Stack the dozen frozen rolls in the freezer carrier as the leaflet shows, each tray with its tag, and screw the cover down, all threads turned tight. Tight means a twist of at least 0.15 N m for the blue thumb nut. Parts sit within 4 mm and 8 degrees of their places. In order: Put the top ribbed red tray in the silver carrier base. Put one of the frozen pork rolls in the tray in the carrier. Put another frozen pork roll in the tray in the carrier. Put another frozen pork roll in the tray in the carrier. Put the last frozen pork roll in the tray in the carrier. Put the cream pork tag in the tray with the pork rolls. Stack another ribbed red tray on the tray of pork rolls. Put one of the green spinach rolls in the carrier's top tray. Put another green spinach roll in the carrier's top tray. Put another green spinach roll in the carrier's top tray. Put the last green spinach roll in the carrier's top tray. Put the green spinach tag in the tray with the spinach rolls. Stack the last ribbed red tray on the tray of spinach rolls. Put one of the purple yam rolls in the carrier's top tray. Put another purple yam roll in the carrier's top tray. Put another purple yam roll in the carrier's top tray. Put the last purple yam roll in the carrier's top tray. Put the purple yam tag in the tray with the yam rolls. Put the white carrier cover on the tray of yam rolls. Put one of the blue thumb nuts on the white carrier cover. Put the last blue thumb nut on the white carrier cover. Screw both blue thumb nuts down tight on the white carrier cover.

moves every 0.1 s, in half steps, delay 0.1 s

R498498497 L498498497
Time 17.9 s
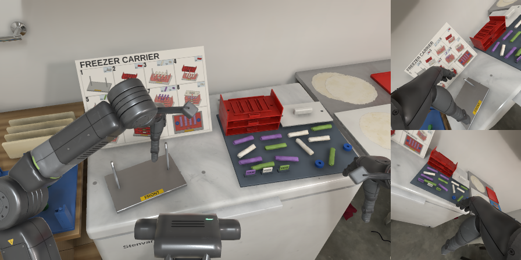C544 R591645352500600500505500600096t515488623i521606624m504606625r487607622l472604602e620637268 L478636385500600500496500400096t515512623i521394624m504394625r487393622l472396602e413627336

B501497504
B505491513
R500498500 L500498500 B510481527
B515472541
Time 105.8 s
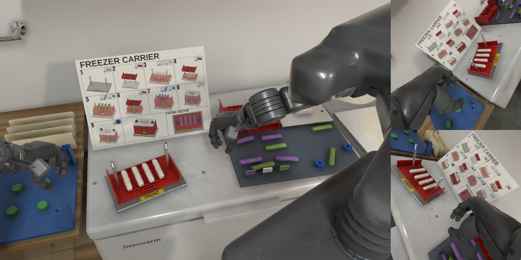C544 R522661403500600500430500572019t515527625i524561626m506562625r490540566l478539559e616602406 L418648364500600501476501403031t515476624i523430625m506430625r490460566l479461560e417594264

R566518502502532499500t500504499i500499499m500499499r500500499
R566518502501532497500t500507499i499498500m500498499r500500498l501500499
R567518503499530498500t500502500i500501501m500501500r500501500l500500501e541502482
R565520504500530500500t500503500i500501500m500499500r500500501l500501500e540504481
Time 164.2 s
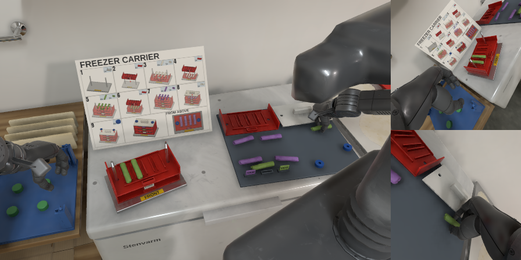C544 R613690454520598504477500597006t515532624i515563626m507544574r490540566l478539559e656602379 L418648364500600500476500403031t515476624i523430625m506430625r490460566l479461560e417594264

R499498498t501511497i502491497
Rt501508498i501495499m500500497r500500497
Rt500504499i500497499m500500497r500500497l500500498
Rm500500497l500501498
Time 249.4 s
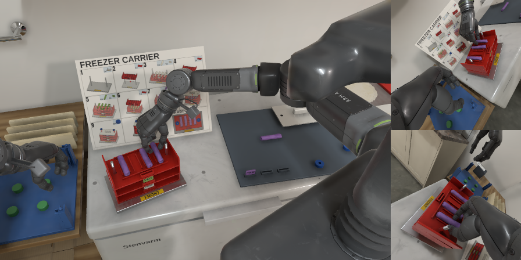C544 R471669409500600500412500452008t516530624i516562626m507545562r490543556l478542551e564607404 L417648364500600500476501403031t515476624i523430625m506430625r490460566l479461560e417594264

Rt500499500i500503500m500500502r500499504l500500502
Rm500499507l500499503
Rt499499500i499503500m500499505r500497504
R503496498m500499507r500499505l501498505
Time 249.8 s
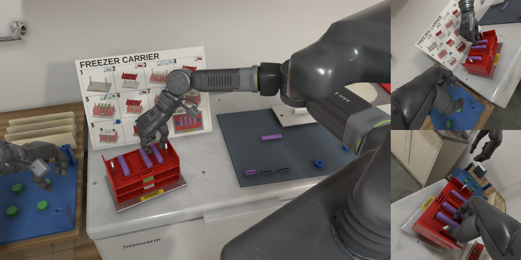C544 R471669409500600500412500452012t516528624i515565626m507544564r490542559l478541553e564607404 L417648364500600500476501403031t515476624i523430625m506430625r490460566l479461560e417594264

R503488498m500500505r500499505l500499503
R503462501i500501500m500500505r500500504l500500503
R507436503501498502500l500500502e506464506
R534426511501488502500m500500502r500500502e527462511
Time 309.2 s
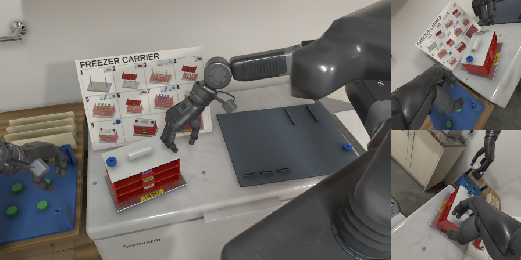C544 R495656400500600500410500457036t515521624i524573626m506572625r490540566l479539559e592593409 L417648364500600500476500403031t515476624i523430625m506430625r490460566l479461560e417593264

R616514526500492500500
R618516525499490498500
R618516525499490498500
R617514523499490498500e587506471
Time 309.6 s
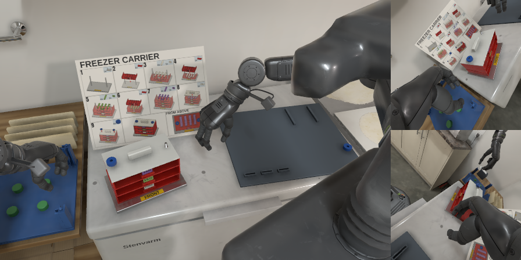C544 R518659406500600500412500452036t515521624i524573626m506572625r490540566l479539559e613597407 L418648364500600500476500403031t515476624i523430625m506430625r490460566l479461560e417593264

R618516525499490498500
R615512524500490500500
R615512524500490500500
R618514525500490500500
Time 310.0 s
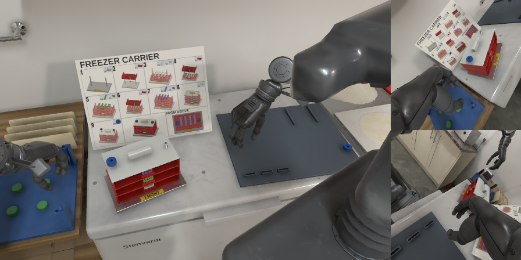C544 R541662411500600500416500446036t515521624i524573626m506572625r490540566l479539559e631599400 L418648364500600500476500403031t515476624i523430625m506430625r490460566l479461560e417594264

R616516526499490498500
R615516524499492498500
R615514524501492497500
R615514524502490499500
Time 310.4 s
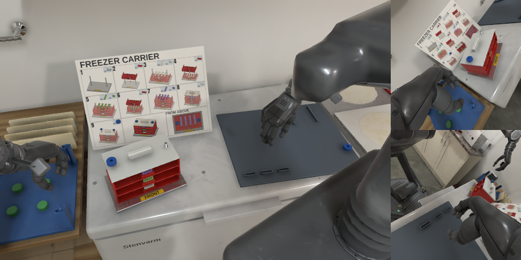C544 R564665416499600500420499441036t515521624i524573626m506572625r490540566l479539559e644601391 L418648364500600500476500403031t515476624i523430625m506430625r490460566l479461560e417594264

R615514524500490500500
R614514523499490498500
R615514524499490498500
R615514524501490497500
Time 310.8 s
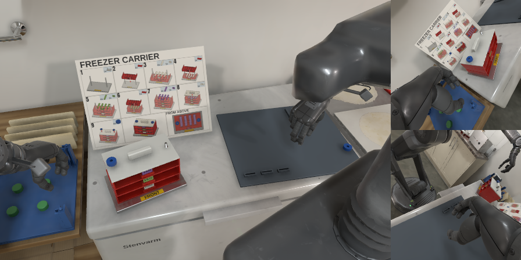C544 R587668421499600500423499436036t515521624i524573626m506572625r490540566l479539559e652601384 L418648364500600500476500403031t515476624i523430625m506430625r490460566l479461560e417594264

R613514525502492499500
R612516524502492499500
R612518524499490498500
R612524524499490498500
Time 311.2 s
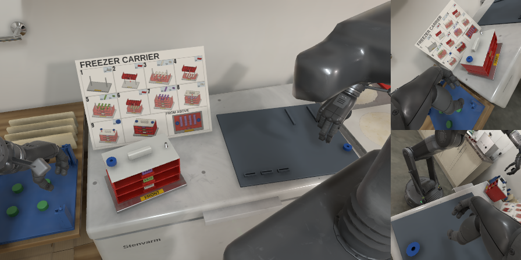C544 R610672426499600500428500431036t515521624i524573626m506572625r490540566l479539559e656601379 L418648364500600500476500403031t515476624i523430625m506430625r490460566l479461560e417594264

R594532522499492498500
R559548513e486504519
R525548505e483502518
R506530501502498499500
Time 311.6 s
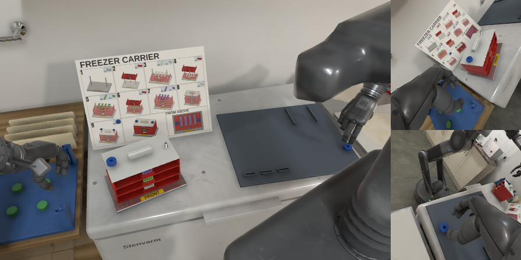C544 R629678430499600499431499427036t515521624i524573626m506572625r490540566l479539559e654602382 L418647364500600500476500403031t515476624i523430625m506430625r490460566l479461560e417594264

hold
hold
hold
hold
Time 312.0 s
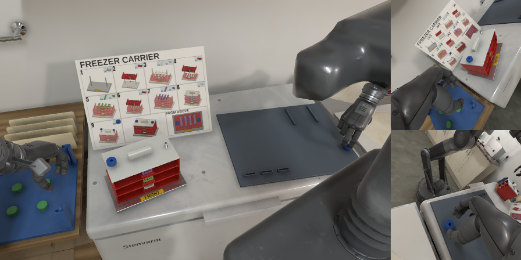C544 R630683430500600500432499427036t515521624i524573626m506572625r490540566l479539559e652602383 L418648364500600500476500403031t515476624i523430625m506430625r490460566l479461560e417593264

hold
R497498499
R494498499
hold
hold
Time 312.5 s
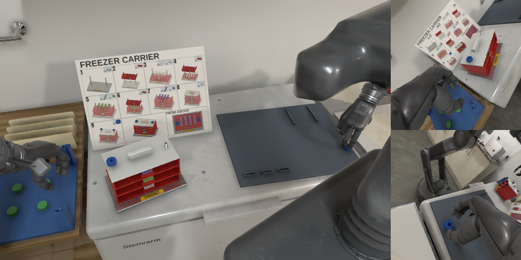C544 R629683430500600500432500427036t515521624i524573626m506572625r490540566l479539559e652602383 L418648364500600500476500403031t515476624i523430625m506430625r490460566l479461560e417593264

hold
R499512498
R500528500
R500536500
R500530500
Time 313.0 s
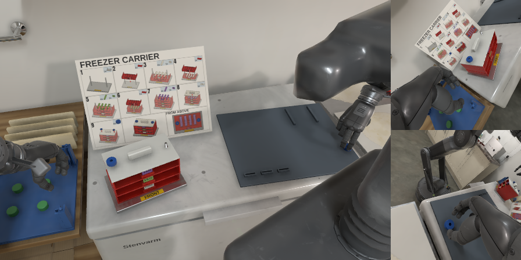C544 R629685430500600500432500427036t515521624i524573626m506572625r490540566l479539559e651603384 L418647364500600500476500403031t515476624i523430625m506430625r490460566l479461560e417593264

R499518498
hold
hold
Rt500503500i500496500m500497500
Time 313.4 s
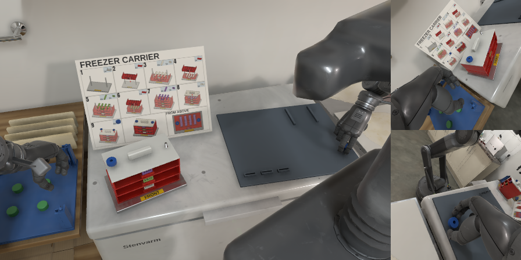C544 R629690430500600500432500427036t515521624i524573626m506572625r490540566l479539559e650605386 L418648364500600500476500403031t515476624i523430625m506430625r490460566l479461560e417593264

Rt500506500i500494500m500495500
Ri500494500
Rt500505500i500494500m500495500
Rt500505500i500494500m500495500
